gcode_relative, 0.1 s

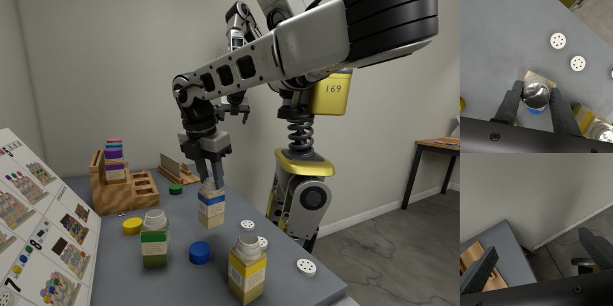R 255 -164 253, 12 -64 -76, -98 -19 0, 110. L 275 317 159, -16 -22 -96, -81 58 0, 37. Base. Camera 219 773 344, 3 -97 -25, -100 -5 4

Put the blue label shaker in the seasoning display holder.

T2 G91 G1 X17.4 Y-14.2 Z5.4 A0.0 B0.1 C-0.7 S26.7
